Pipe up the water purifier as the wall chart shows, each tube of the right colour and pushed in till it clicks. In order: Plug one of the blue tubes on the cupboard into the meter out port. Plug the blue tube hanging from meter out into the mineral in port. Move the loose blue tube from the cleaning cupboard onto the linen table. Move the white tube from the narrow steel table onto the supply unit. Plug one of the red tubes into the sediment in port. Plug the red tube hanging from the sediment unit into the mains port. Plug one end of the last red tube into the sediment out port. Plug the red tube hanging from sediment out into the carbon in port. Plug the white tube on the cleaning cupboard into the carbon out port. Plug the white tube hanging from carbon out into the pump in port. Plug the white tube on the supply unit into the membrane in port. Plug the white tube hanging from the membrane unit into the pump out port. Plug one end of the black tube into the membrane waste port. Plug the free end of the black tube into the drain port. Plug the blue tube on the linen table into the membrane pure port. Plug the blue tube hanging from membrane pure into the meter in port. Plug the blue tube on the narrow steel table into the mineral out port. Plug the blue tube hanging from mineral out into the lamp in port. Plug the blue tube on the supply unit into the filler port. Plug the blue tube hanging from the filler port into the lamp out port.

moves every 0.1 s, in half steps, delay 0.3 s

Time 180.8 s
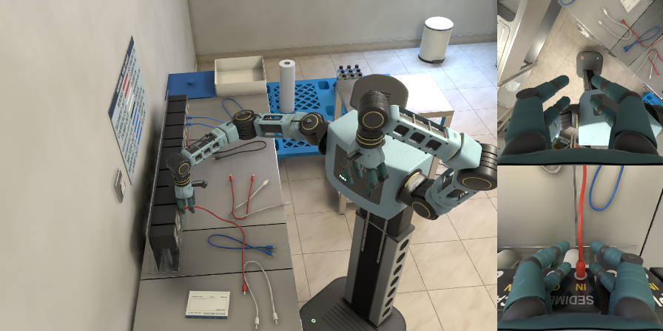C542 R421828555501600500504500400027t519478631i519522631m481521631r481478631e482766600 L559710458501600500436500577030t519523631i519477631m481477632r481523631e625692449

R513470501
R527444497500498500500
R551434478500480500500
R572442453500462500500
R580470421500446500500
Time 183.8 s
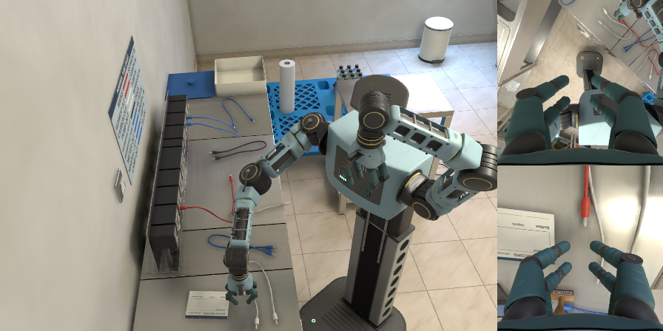C542 R472853468500600500600500506026t519479631i519522631m481521631r481479631e489783542 L559710457501600500436500577030t519523631i519477631m481477632r481523631e625693449

hold
hold
R501498503
hold
hold
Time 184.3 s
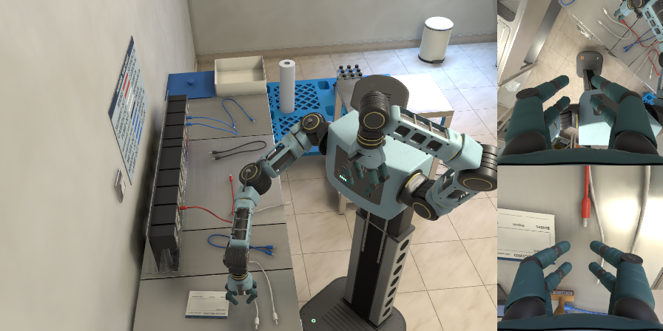C542 R472853469500600500600500506026t519479631i519522631m481521631r481479631e489783542 L559710457500600500436500577030t519523631i519477631m481477632r481523631e625693449

R504510502
R505524503
R507534504500502500500
R505536503
R506536501
R507534504
R504522514497502501500
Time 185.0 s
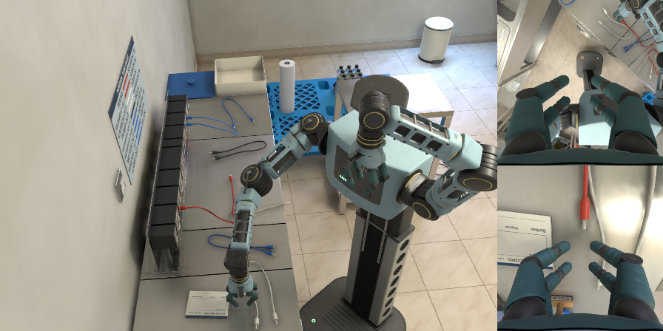C542 R472858469500600500600500505026t519479631i519522631m481521631r481479631e490784541 L559710457500600500436500577030t519523631i519477631m481477632r481523631e625693449

R503510527
R502502542e477500542
R502498554500500500500
R499498559
R498500561
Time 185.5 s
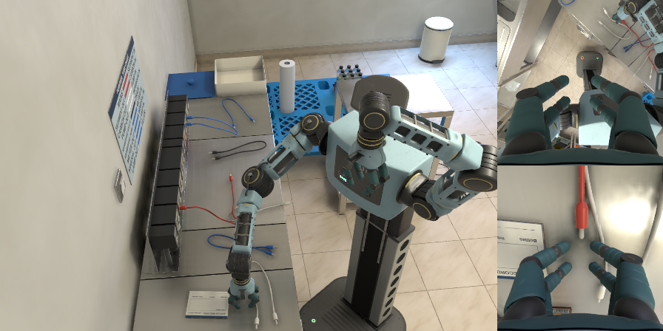C542 R473863471500600499600500504026t519479631i519522631m481521631r481479631e491787543 L559710457500600500436500577030t519523631i519477631m481477632r481523631e625693449

R498500561
R499500559
R499500552
R498500540
R500500525i500499500
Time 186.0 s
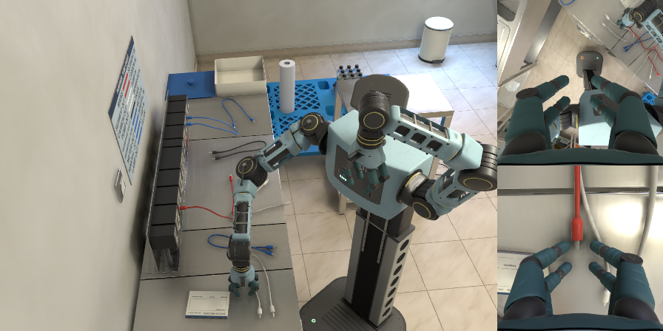C542 R473863484499600499600501504026t519479631i519521631m481521631r481479631e485787556 L559710457501600500436500577030t519523631i519477631m481477632r481523631e625692449

hold
R502500505
hold
Ri500500501
hold
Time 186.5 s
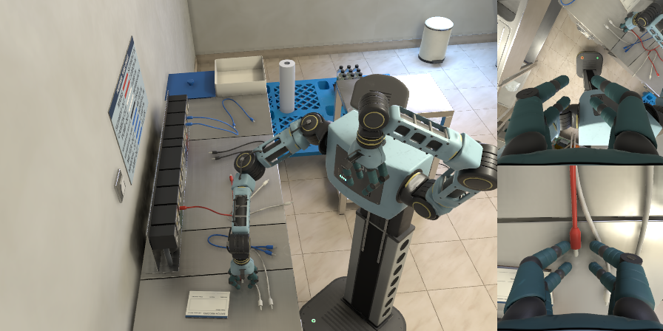C542 R473863491500600499600500504026t519479631i519521631m481521631r481479631e483786564 L559710457501600500436500577030t519523631i519477631m481477632r481523631e625692449

hold
R484500505
R467500507
R457498508
R454498509i500500499
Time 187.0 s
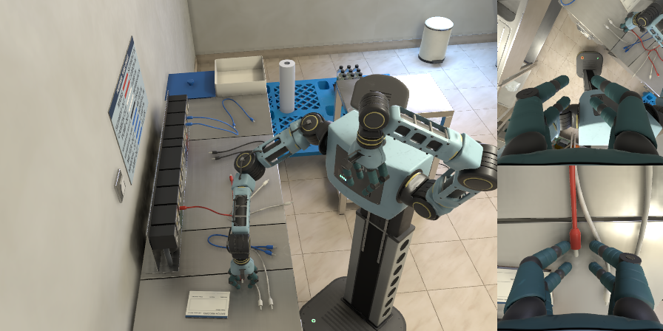C542 R473863491500600500600500504026t519479631i519521631m481521631r481479631e483786564 L559710457500600500436500577030t519523631i519477631m481477632r481523631e625692449

R454498509
R458498506
R472498505
R487496502
R504486500500502500500
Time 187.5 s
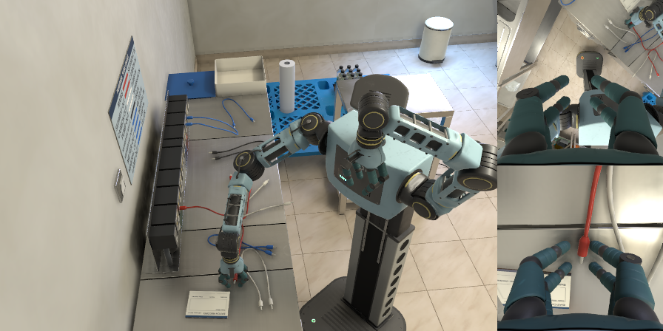C542 R463863493500600500600500504026t519479631i519521631m481521631r481479631e483785563 L559710457501600500436500577030t519523631i519477631m481477632r481523631e625692449

R513472501500504500500
R514456508500508500500
R510448519500508500500
R506454540500510500500
R502468554501510498500
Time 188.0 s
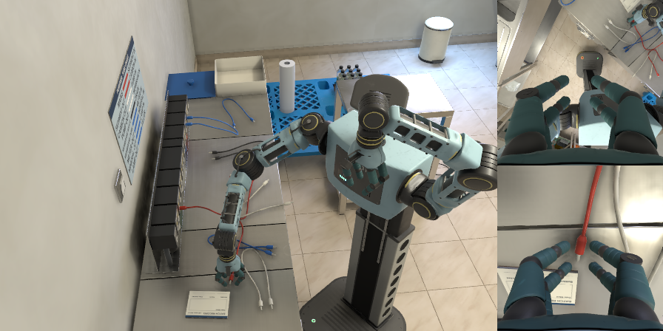C542 R461860493500600500600500503026t519479631i519521631m481521631r481479631e482784563 L559710457501600500436500577030t519523631i519477631m481477632r481523631e625692449

R502480558501508498500
R502488549501506498500
R501492530
R501496514
hold
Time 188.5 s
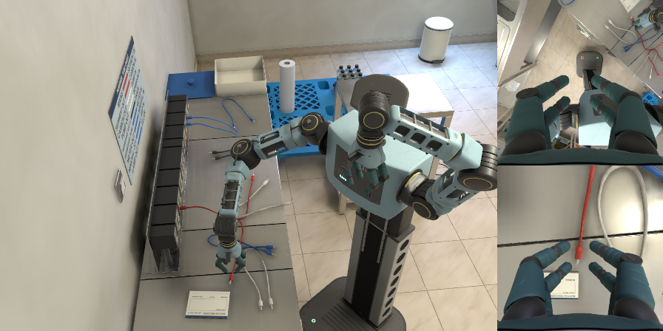C542 R462852502500600499600500496026t519479631i519521631m481521631r481479631e480781574 L559710457501600500436500577030t519523631i519477631m481477632r481523631e625692449

hold
hold
hold
R502498501
R502512496500506500500
R502534488502518501500
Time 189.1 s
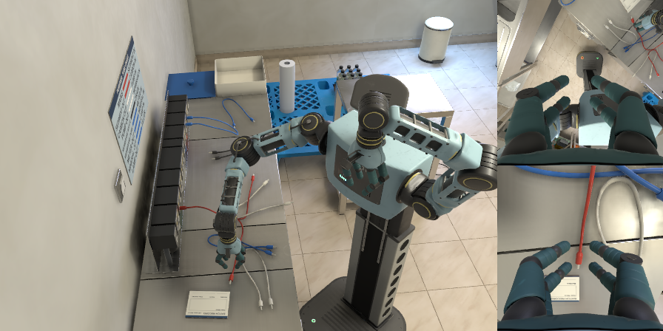C542 R462852505500600500600500495026t519479631i519521631m481521631r481479631e480780578 L559710457501600500436500577030t519523631i519477631m481477632r481523631e625692449

R502556483502522501500
R504566489
R503556495499506502500
R504534502
hold
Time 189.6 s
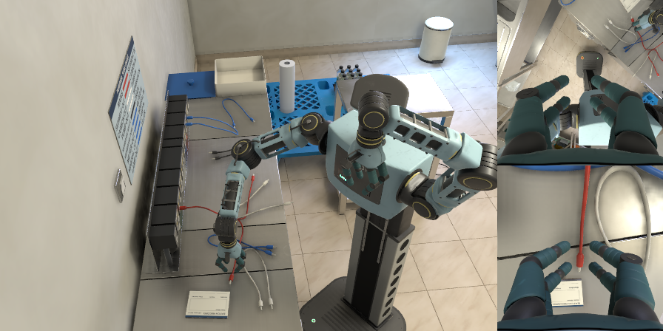C542 R462857503500600501599500487026t519479631i519521631m481521631r481479631e481783574 L559710457501600500436500577030t519523631i519477631m481477632r481523631e625692449

R503506504
hold
Rm500500501
Rt500505500i500496500m500496500r500505500
hold
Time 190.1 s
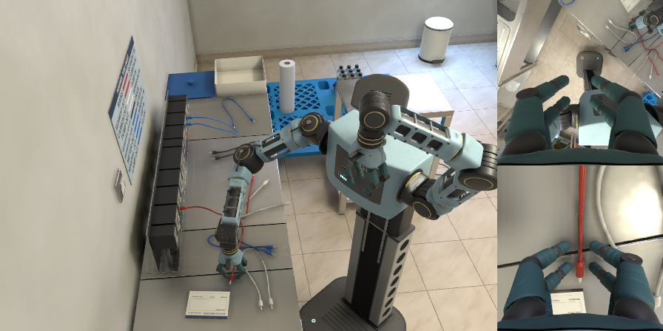C542 R462864502499600500599501484026t518479631i519521631m481521631r481479631e482785572 L559710457500600500436500577030t519523631i519477631m481477632r481523631e625692449

Rt500505500
Rt500505500i500496500m500496500r500505500
Rt500505500i500496500m500496500r500505500
Rt500505500m500496500r500505500
Rt500505500i500496500m500496500r500505500
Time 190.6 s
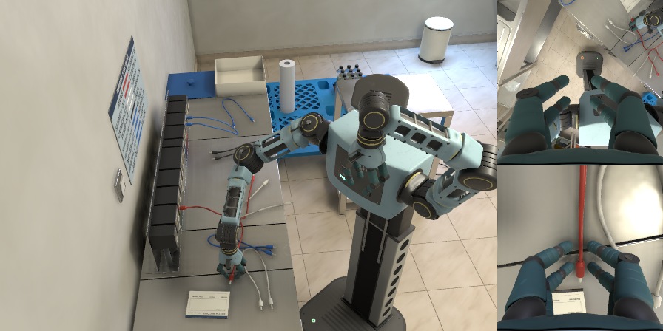C542 R462864502499600500599501484018t518483631i519517631m481518631r481482631e482785572 L559710457500600500436500577030t519523631i519477631m481477632r481523631e625692449

Rt500505500i500496500m500496500r500506500
Rt500505500m500496501
Rt500505500i500496500m500501500r500504499
Rt500505500i500496500m500501500r500501499
Rt500505500
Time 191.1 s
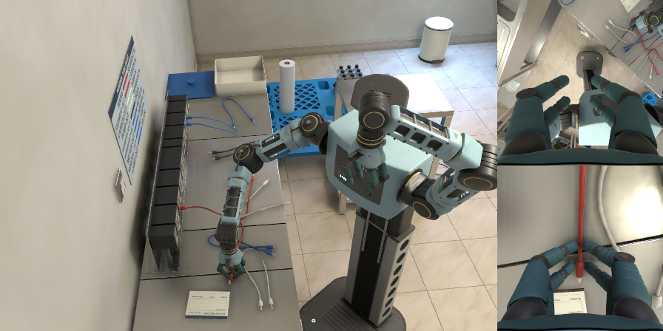C542 R462863502499600500599501484006t518490631i519512631m481514631r481485632e482785572 L559710457500600500436500577030t519523631i519477631m481477632r481523631e625692449

Rt500506500i500495500
Ri500494500
Rt500507499
Rt500505498i500496498m500498499r500502499
Rt500510496i500488495m500490497r500509497
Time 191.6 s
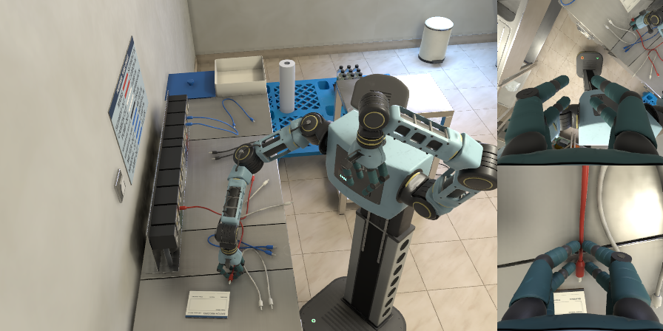C542 R462863502499600500599501484001t518493632i519510632m481515631r481485631e482785572 L559710457500600500436500577030t519523631i519477631m481477632r481523631e625692449

Rt500515493i500481491m500483493r500517494
Rt500517491i500477488m500479491r500520491
hold
hold
hold
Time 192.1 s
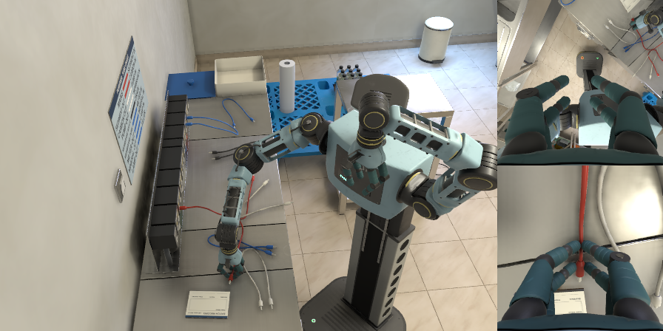C542 R462863502499600501599501484000t518493633i519510632m481513631r481488631e482785572 L559710457500600500436500577030t519523631i519477631m481477632r481523631e625692449

Rt500523487i500470481m500472484r500527485
Rt500528483i500464474m500466478r500533479
Rt500528482i500463473m500465477r500534478
hold
hold
Rt500500497i500501500
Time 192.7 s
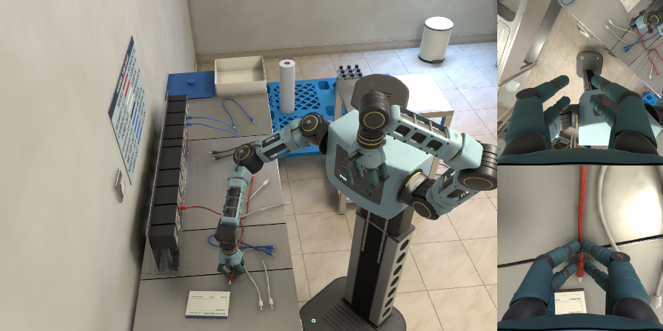C542 R462863502499600500599501484000t518493632i519509632m481512631r481488630e482785572 L559710457500600500436500577030t519523631i519477631m481477632r481523631e625692449

Rt501492497
hold
Rt500496499
Rt500501501i500502499
Rt499504502
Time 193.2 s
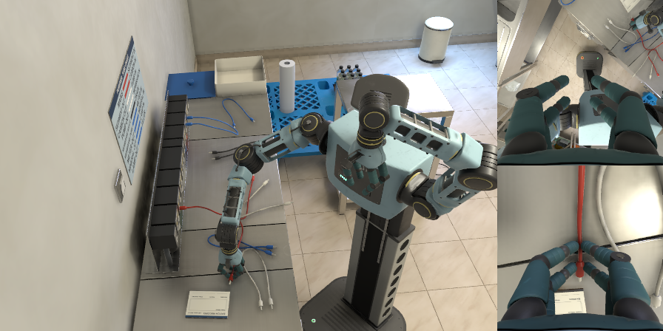C542 R462863502499600500599501484003t519489630i519509631m481511630r481488630e482785572 L559710457500600500436500577030t519523631i519477631m481477632r481523631e625692449

hold
Ri500499500
Rt500501500i500499501
Rt500501500
hold
